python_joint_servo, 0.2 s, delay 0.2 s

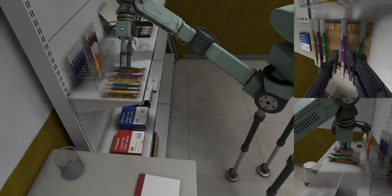R joints 52 110 -58 45 -64 112 31, 788 -171 287, 19 51 -84, -24 -81 -54, 17. Torso joints 590. Base. Camera 786 532 728, -8 -73 -68, -98 17 -7
arm.servo_j([0.906, 1.928, -1.009, 0.784, -1.112, 1.962, 0.536])
arm.gripper.move(0.017)
torso.move(0.590)
base.move(0.000, 0.000, 0.000)

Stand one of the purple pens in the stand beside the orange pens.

arm.servo_j([0.901, 1.919, -1.017, 0.793, -1.109, 1.966, 0.556])
